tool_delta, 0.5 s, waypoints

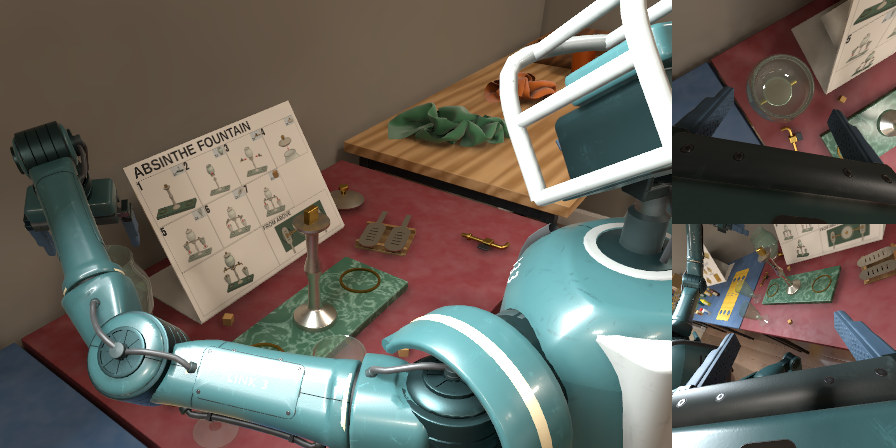R 370 387 903, -88 46 -11, 11 42 90, 110. L -370 486 781, -7 90 44, 99 -1 17, 110. Base. Camera 709, -1 51 86, 100 1 0

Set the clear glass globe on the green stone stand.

L502499565497499509500
